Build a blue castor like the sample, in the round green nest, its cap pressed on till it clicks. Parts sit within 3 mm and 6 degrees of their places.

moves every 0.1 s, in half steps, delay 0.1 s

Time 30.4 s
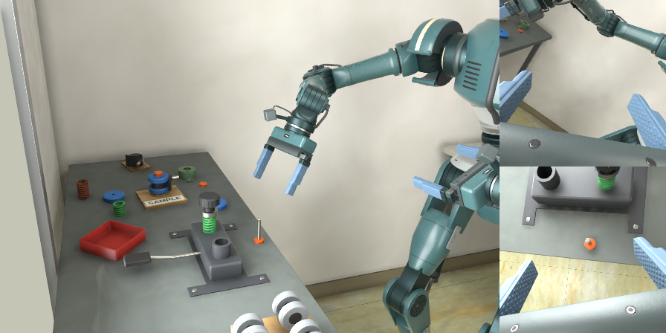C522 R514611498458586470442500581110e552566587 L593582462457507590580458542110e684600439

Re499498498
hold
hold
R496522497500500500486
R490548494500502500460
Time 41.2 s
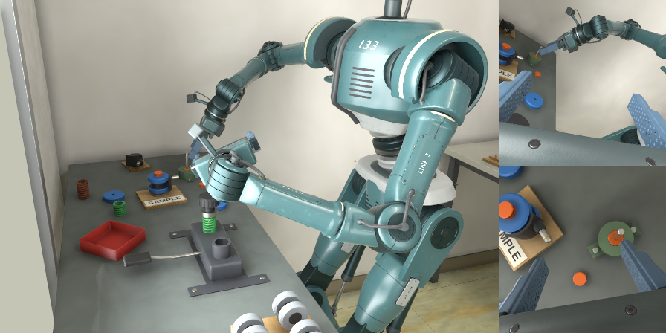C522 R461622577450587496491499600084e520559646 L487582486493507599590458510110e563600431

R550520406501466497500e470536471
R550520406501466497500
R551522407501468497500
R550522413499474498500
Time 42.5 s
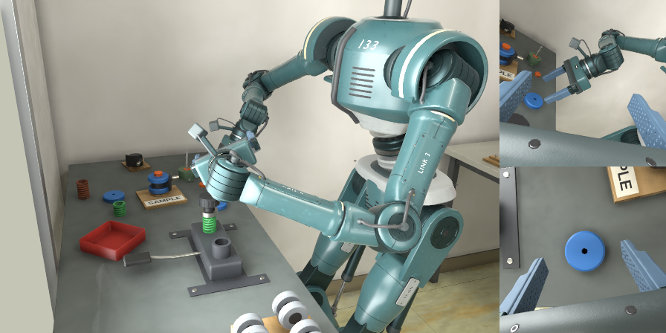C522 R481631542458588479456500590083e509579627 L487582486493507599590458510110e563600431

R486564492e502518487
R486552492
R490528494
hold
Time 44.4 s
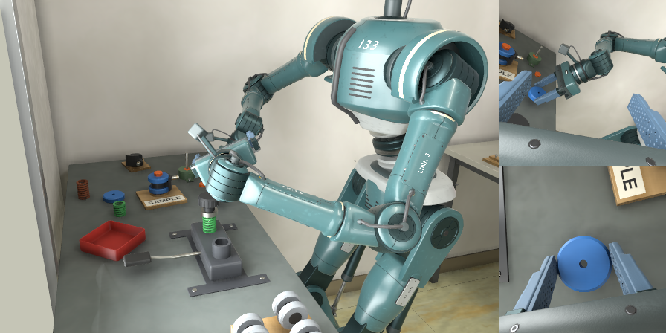C522 R476634543456588481460500592059e509577628 L487582486493507599590458510110e563600431

R463458578501526497500
R456472586499530498500
R456478589500530500500
R456482591501530502500
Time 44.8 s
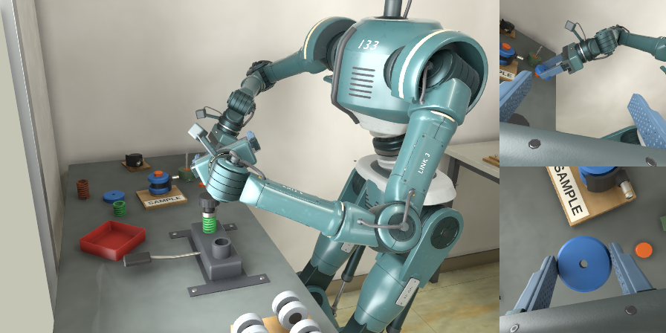C522 R468625560454588490480501598059e514567638 L487582486493507599590458510110e563600431

R457482592500530500500
R457484592500530500500
R456486591500528500500
R460490584500522500500
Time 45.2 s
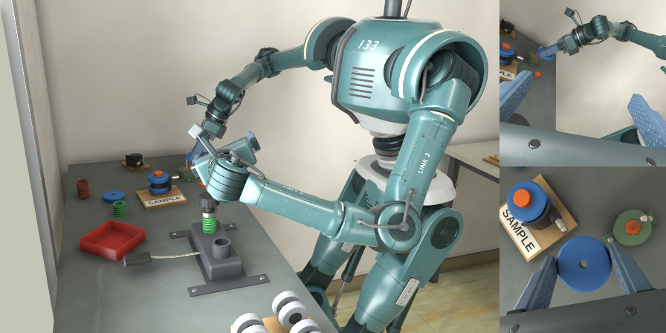C522 R458621581453588501503500600059e520558646 L487582486493507599590458510110e563600431

R463496573502516499500
R475508550502510499500
R486516528
R495512512
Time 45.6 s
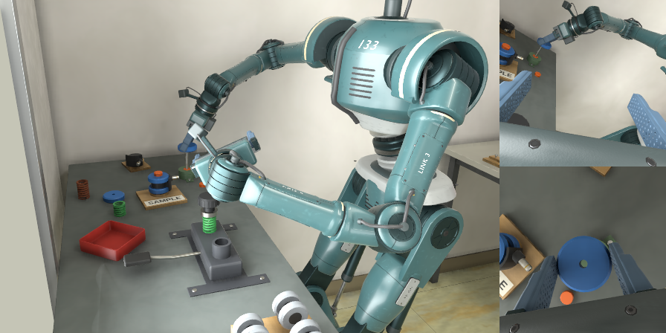C522 R451621594454589507514500599059e522555648 L487582486493507599590458510110e563600431

hold
hold
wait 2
R499502498
R497506499
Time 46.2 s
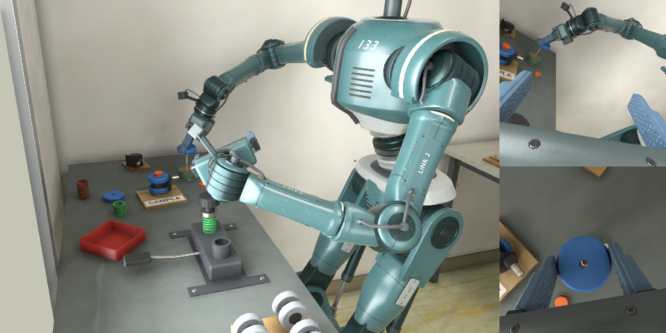C522 R451622595454588507513500599059e522555648 L487582486493507599590458510110e563600431

R498510501
R500512500
R500510500
R500506500
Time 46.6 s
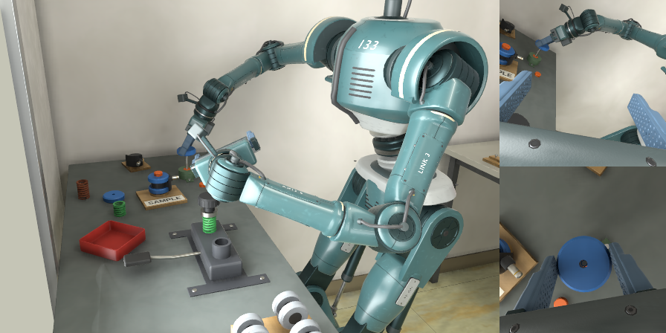C522 R451625595454588507513500599059e522556647 L487582486493507599590458510110e563600431

hold
hold
hold
R500518500e497500499
R500536500e493506495
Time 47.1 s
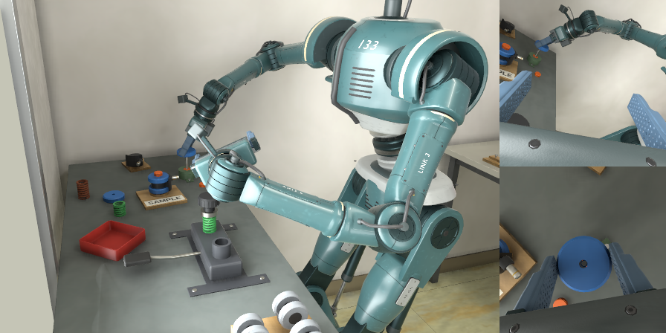C522 R451625595454588507513500599059e521556647 L487582486493507599590458510110e563600431

R497544499
R498544501498502501500
R500536500
R500524500
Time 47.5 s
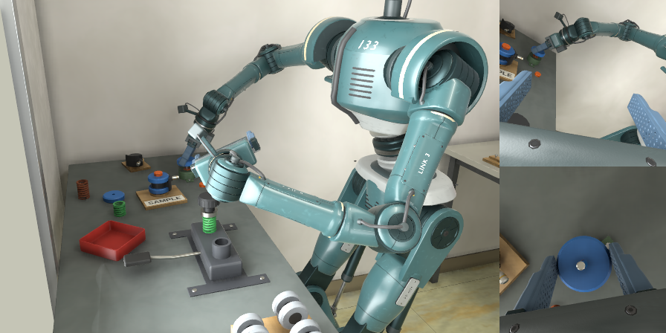C522 R451635596454588506514500599059e520559646 L487582486493507599590458510110e563600431

hold
R500504500
hold
hold
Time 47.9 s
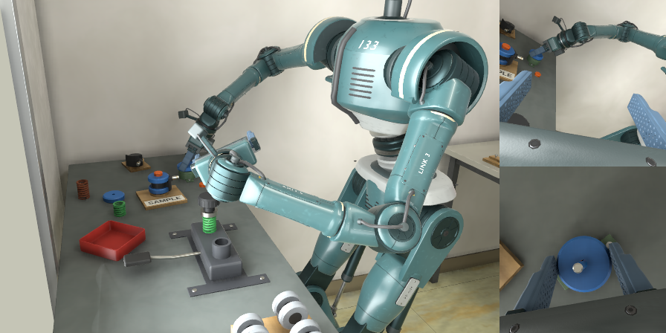C522 R451637595453588506514500599059e520560645 L487582486493507599590458510110e563600431

R500502500500500500513
hold
hold
hold
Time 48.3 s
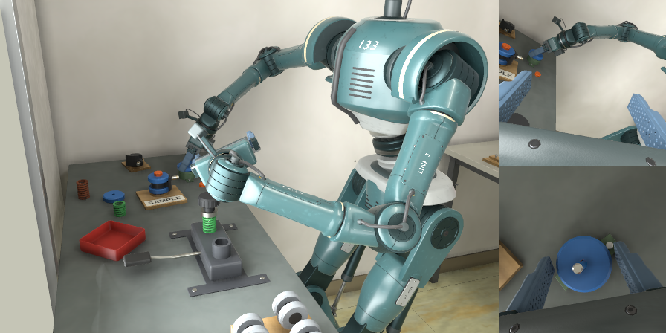C522 R451637595453588506514500599072e520560645 L487582486493507599590458510110e563600431

R500498500
hold
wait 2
R500478500500500500504
R498456501500500500510
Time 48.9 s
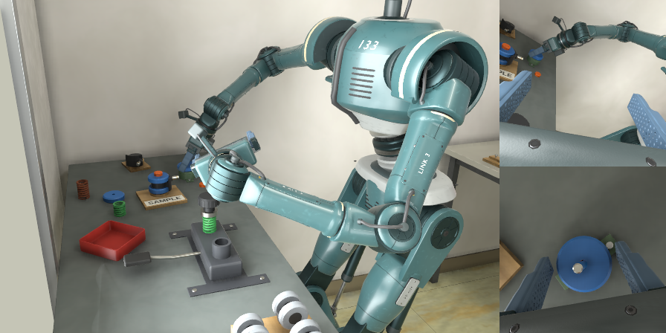C522 R451635595453588506514500599075e520559646 L487582486493507599590458510110e563600431

R493438504
R484432509501504502500
R461446517501506502500
R438472525501508502500
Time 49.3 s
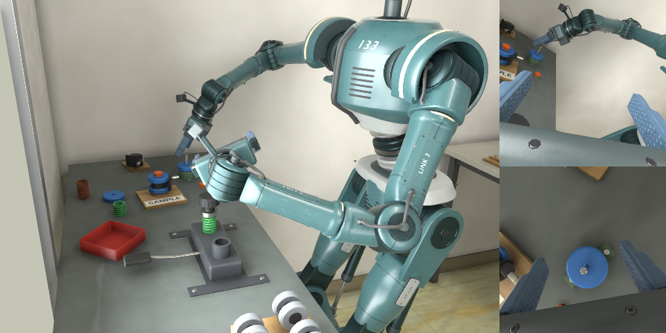C522 R446622598453588508517500599082e521555647 L487582486493507599590458510110e563600431

R420492533501512502500
R409506537500514504503
R407514538500512504500
R409518537500512504500
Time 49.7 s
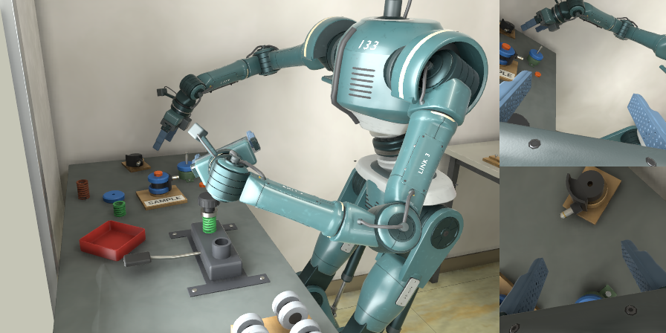C522 R427623605452587513526500597085e514561641 L487582486493507599590458510110e563600431

R413520537500512504500
R422520532502508503500
R440516524502504503500
R460512515
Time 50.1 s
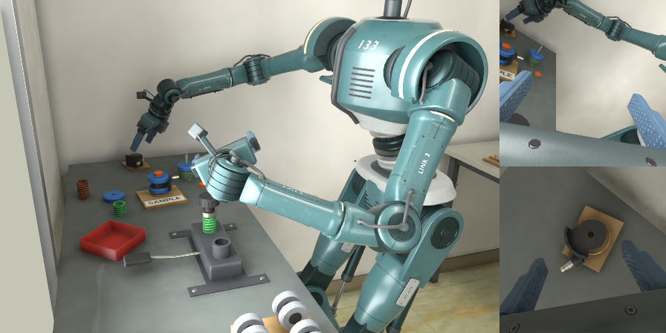C522 R410627612451586516532500595085e505567631 L487582486493507599590458510110e563600431

R480506509
hold
hold
hold
R493524504500502500490
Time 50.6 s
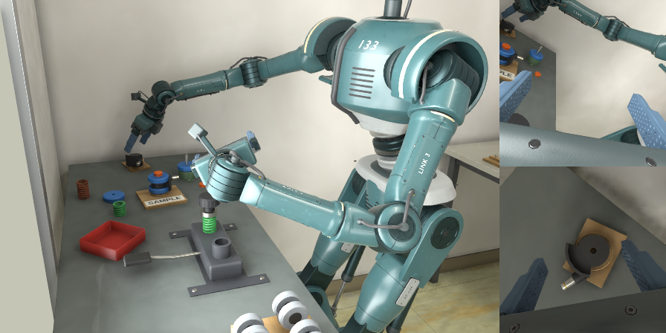C522 R408628614450585517532500595085e504568630 L487582486493507599590458510110e563600431

R484546509500502500488
R484552509
R488544507
R495524503
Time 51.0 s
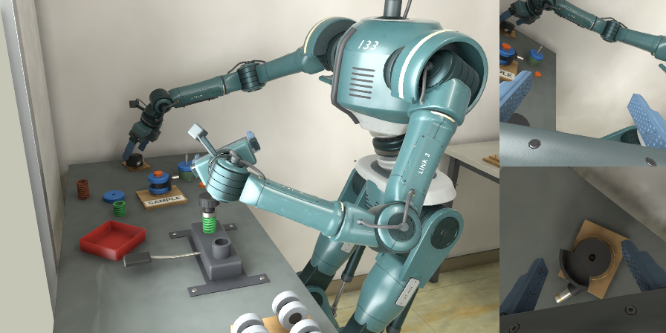C522 R405637615451585517533500595085e502572624 L487582486493507599590458510110e563600431

R500508500
hold
hold
hold
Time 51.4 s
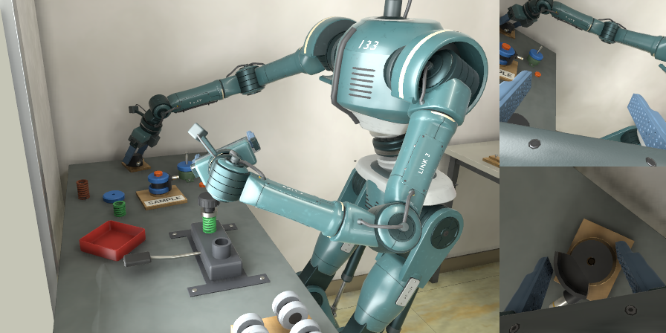C522 R405639615451585517532500595073e502572624 L487582486493507599590458510110e563600431

hold
R500500500500500500473
hold
hold
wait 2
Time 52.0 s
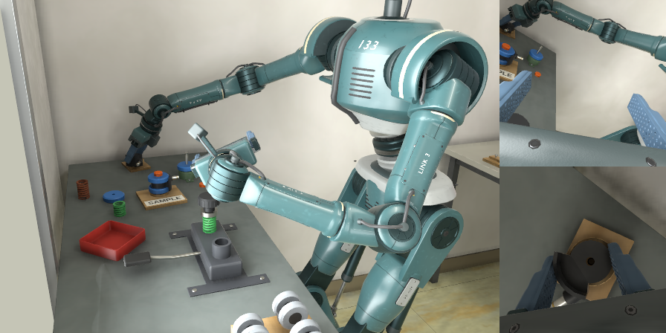C522 R405639615451585517532500595056e502572624 L487582486493507599590458510110e563600431

hold
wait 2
R500482500
R500466500
R508456498500498500500
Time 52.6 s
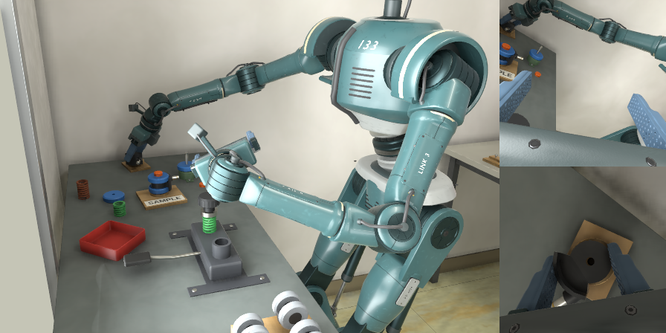C522 R405635615450585517533500595055e502571625 L487582486493507599590458510110e563600431

R519454489500494500500
R544454480500484500500
R569458468500474500500
R582462462500468500500
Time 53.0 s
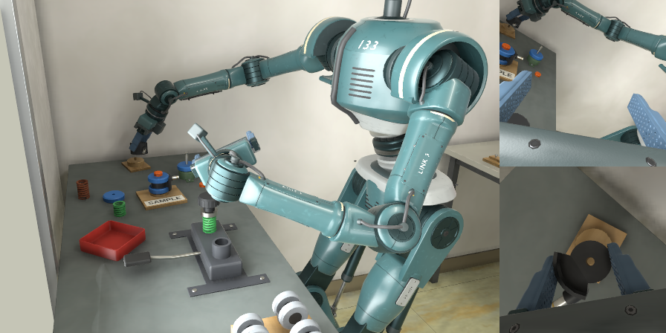C522 R414625611448585511521500598055e509565636 L487582486493507599590458510110e563600431

R583468461499466498500
R581474460499466498500
R581478460500464500500
R586486457500464500500
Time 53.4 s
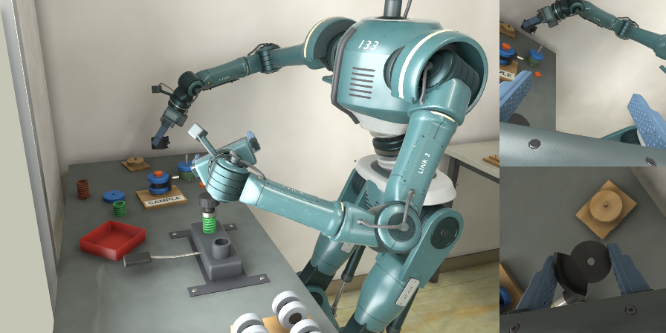C522 R432618602447585498495500600055e520555646 L487582486493507599590458510110e563600431

R589494458500466500500
R580504463499474498500
R565512469499480498500
R539522480500488500500
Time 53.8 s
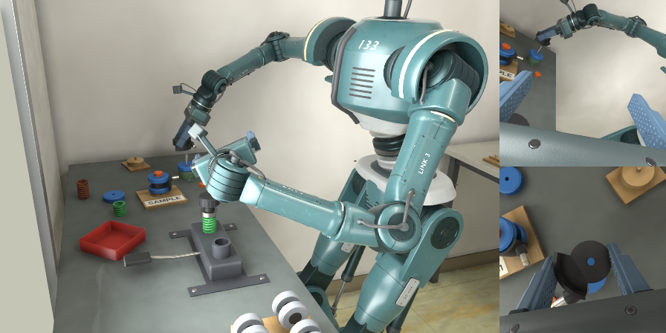C522 R449618594449585487475500597055e527548651 L487582486493507599590458510110e563600431

R517528493
R505518497499498498500
hold
hold
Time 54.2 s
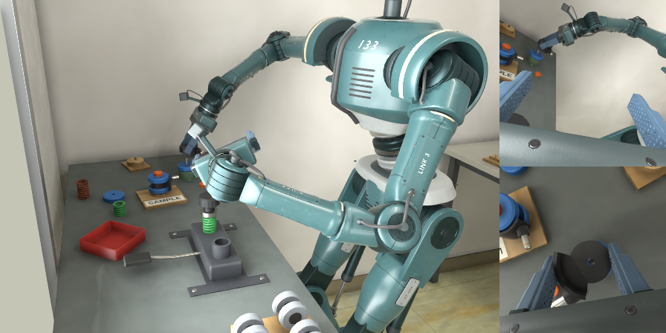C522 R452622593450585485472501596055e527548651 L487582486493507599590458510110e563600431

R500500500
R498506501
R498510501
R498510501
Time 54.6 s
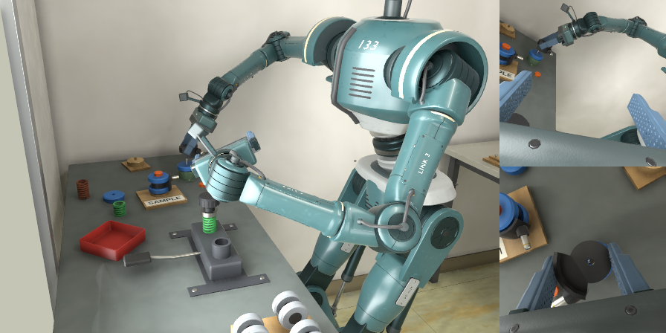C522 R451623593450585485472501596055e527549651 L487582486493507599590458510110e563600431

R500510500
R500510500
hold
hold
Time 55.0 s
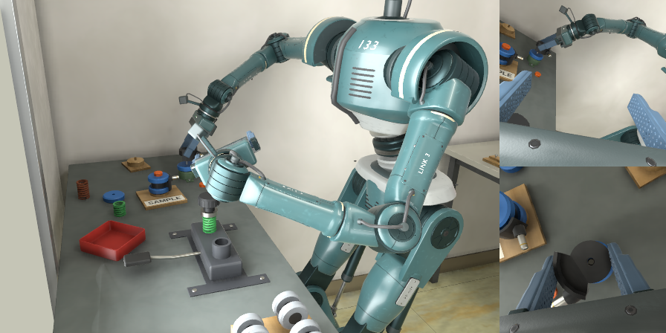C522 R451625593450585485472501596055e527550651 L487582486493507599590458510110e563600431

hold
hold
R500520500
R500538500
R500538500
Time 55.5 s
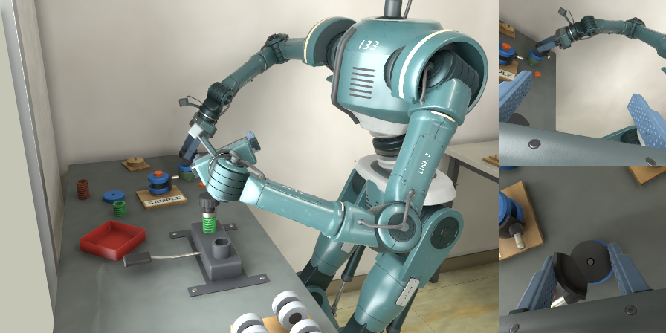C522 R451630593450586485472501596055e526552650 L487582486493507599590458510110e563600431

R498528501501500502500
R500516500
hold
hold
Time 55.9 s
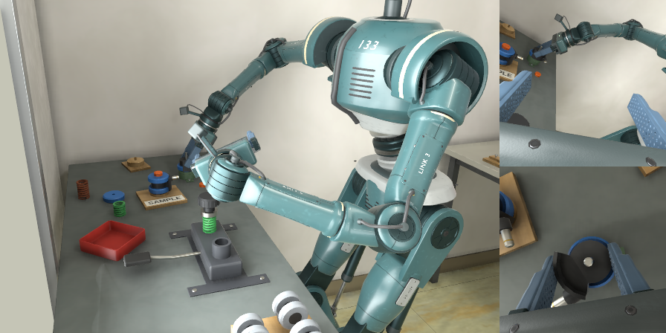C522 R451634593450585486472500596055e525554650 L487582486493507599590458510110e563600431

R500500500500500500513
hold
hold
hold
hold
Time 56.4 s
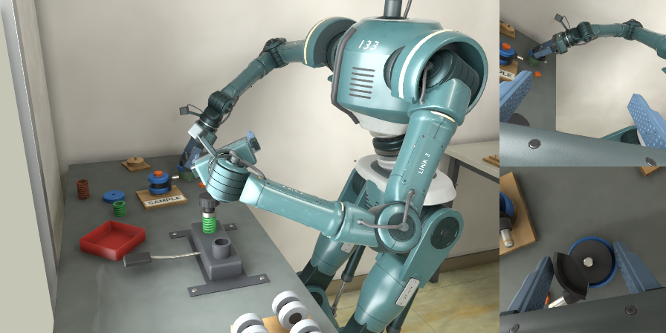C522 R451634593450585486472500596068e525554650 L487582486493507599590458510110e563600431

hold
R500476500500500500504
R499452498500500500509
R490442490
R477448479500502500507
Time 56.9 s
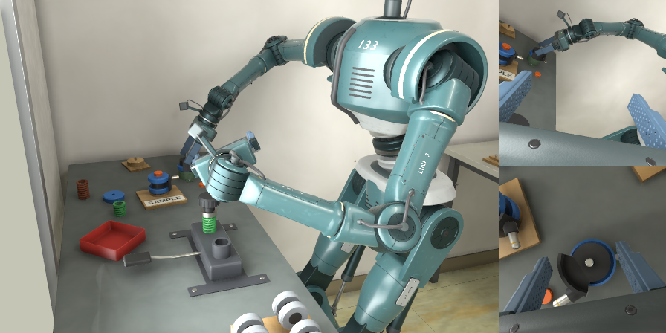C522 R451627592450585486472500596077e526551650 L487582486493507599590458510110e563600431

R456466458500504500500e461530476
R437486441500506500500e439552456
R425496432500508500500
R424502430500510500500
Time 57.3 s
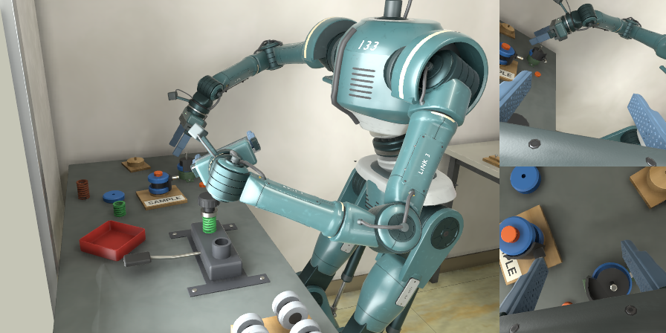C522 R440621582449585487476500597084e514561642 L487582486493507599590458510110e563600431

R423502428500510500500
R422502426500510500500
R423504428500508500500
R424506430500508500500
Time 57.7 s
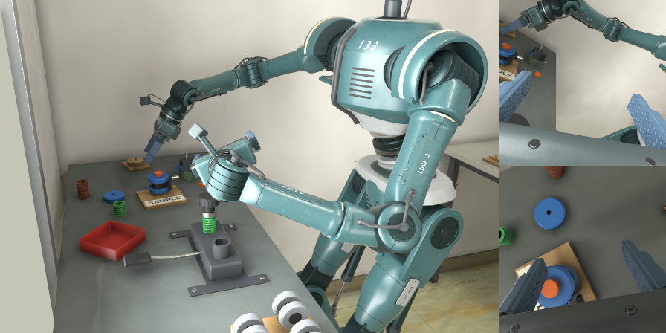C522 R422621566449586491483500599084e500571622 L487582486493507599590458510110e563600431

R434512438500508500500
R443522447499506503500
R464538468499506503500
R481550486
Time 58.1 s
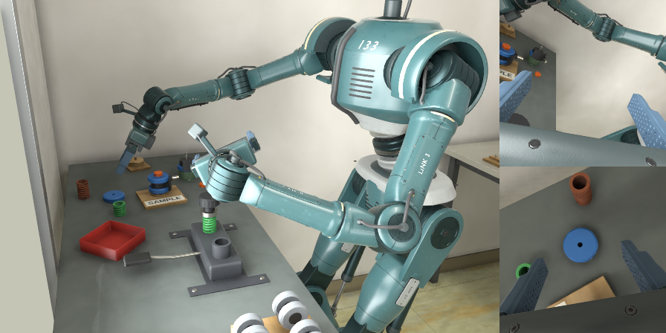C522 R409625553449586494488500599084e492574605 L487582486493507599590458510110e563600431

R491552496
R497542499500502500500
R500522500
R501508502
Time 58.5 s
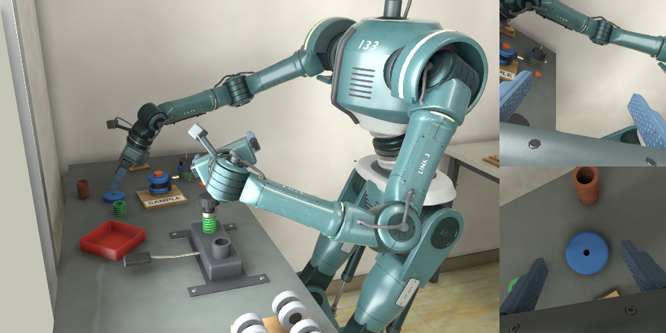C522 R407635551449586495490500600084e492577601 L487582486493507599590458510110e563600431

hold
hold
R487502501500500500490
R476506502
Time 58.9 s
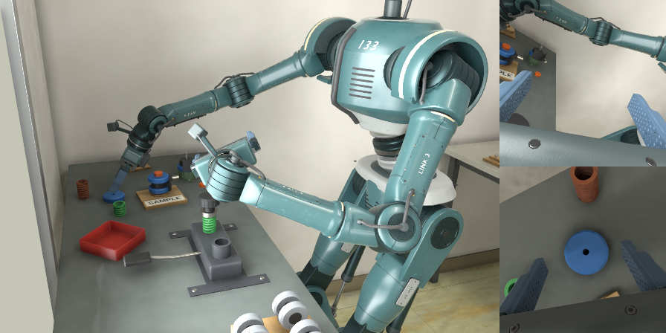C522 R407635552449586495490500600084e492577601 L487582486493507599590458510110e563600431

R481504499
hold
R500498500499500503500
hold
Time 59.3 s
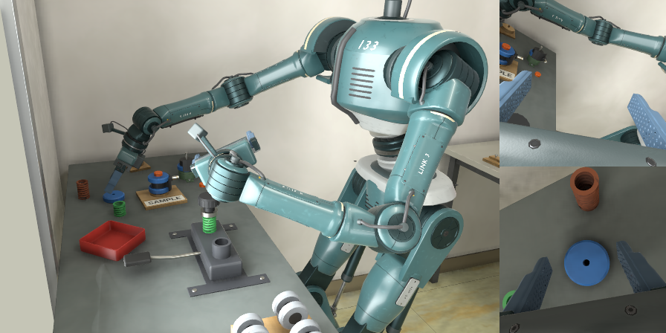C522 R404636552448585495490500600074e491577599 L487582486493507599590458510110e563600431

hold
hold
R498504501
R498508501
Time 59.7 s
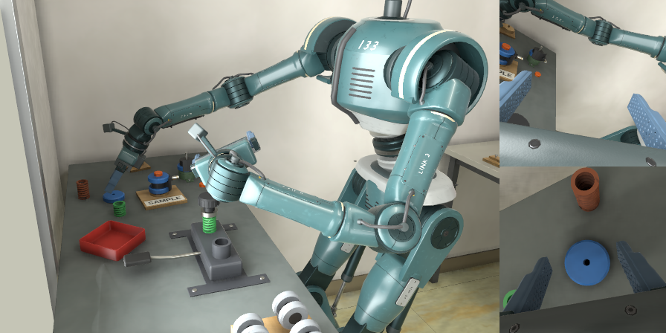C522 R404636552448585495490500600074e492577599 L487582486493507599590458510110e563600431

R500510500
R502510499
R502512499
R500512500
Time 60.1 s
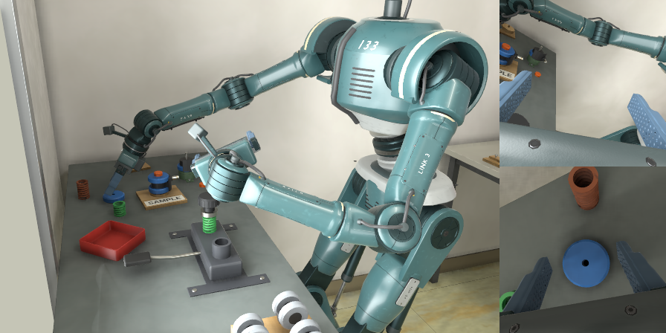C522 R404639552448585495490500600074e492578598 L487582486493507599590458510110e563600431

R499512498
R499512498
R500510500
R501510502
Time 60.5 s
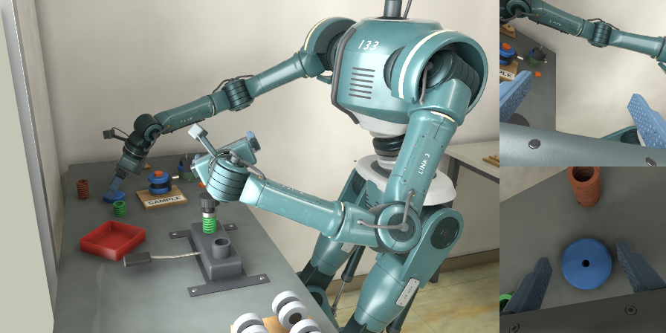C522 R404641552448585495490500600074e492579597 L487582486493507599590458510110e563600431

R500512500
R498512501
R500510500
R500510500
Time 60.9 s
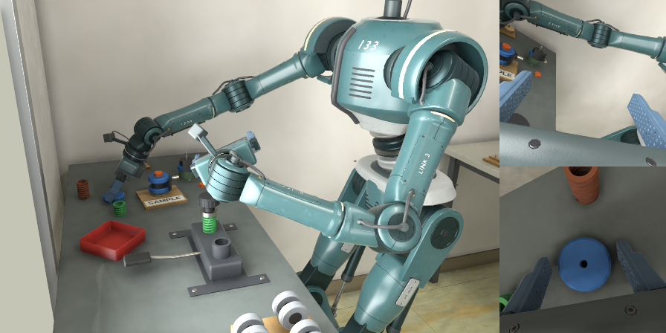C522 R404644552448585495490500600074e492579596 L487582486493507599590458510110e563600431

R500508500
hold
hold
hold
R500500500500500500475
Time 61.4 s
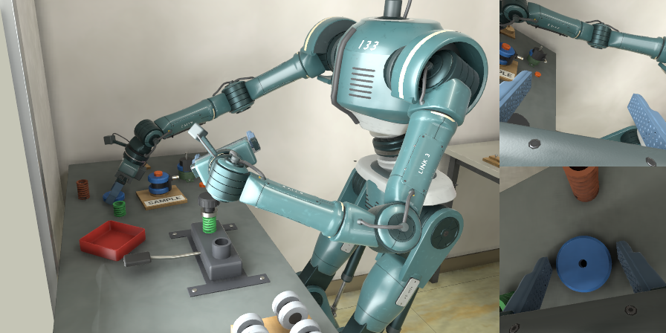C522 R404645552448585495490500600074e492580596 L487582486493507599590458510110e563600431

hold
hold
hold
hold
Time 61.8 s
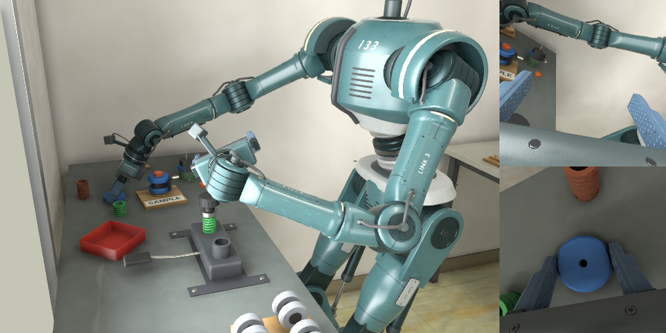C522 R404645552448585495490500600058e492580596 L487582486493507599590458510110e563600431

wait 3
R500478500500502500500
R501454502500504500500
R506432506500510500500
R512422514500516500500
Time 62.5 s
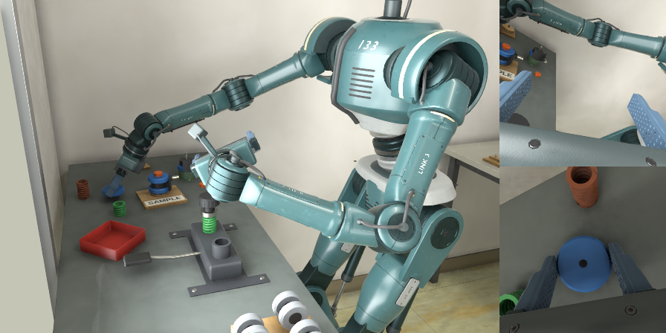C522 R404636552447585497494500600058e492577599 L487582486493507599590458510110e563600431

R523428524502518499500
R533444534501520497500
R550464548499524498500
R564478561500528500500
